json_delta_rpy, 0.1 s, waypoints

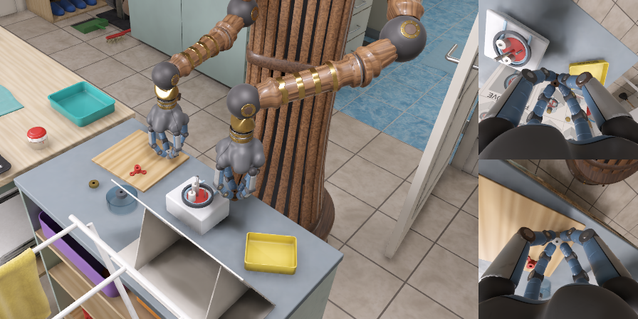R 442 -294 43, 0 0 -100, 63 78 0, 20, tips 0 -20 179, 19 0 179, 0 19 179, -20 0 180. L 673 8 169, 1 0 -100, -77 63 -1, 15, tips 0 12 179, 20 0 179, 0 -23 179, -14 0 178. Camera 1584 241 1069, -74 -19 -64, -29 95 5

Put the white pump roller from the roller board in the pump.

{"right": {"position": {"x": -0.3, "y": 0.1, "z": -0.4}, "rotation": {"roll": -0.2, "pitch": 0.2, "yaw": 0.6}, "grip": 0.07, "thumb": {"thumb_x": 0.0, "thumb_y": 3.1, "thumb_z": -1.3}, "index": {"index_x": -5.4, "index_y": 0.0, "index_z": -1.8}, "middle": {"middle_x": -0.1, "middle_y": -4.6, "middle_z": -1.6}, "ring": {"ring_x": 3.4, "ring_y": 0.1, "ring_z": -2.7}}, "left": {"position": {"x": 29.4, "y": 82.6, "z": -39.4}, "rotation": {"roll": 0.2, "pitch": 0.0, "yaw": 0.0}, "grip": 0.01, "thumb": {"thumb_x": 0.0, "thumb_y": -5.2, "thumb_z": -2.5}, "index": {"index_x": -9.1, "index_y": -0.9, "index_z": -4.3}, "middle": {"middle_x": -0.1, "middle_y": 9.9, "middle_z": -4.7}, "ring": {"ring_x": 6.4, "ring_y": -0.9, "ring_z": -3.4}}}
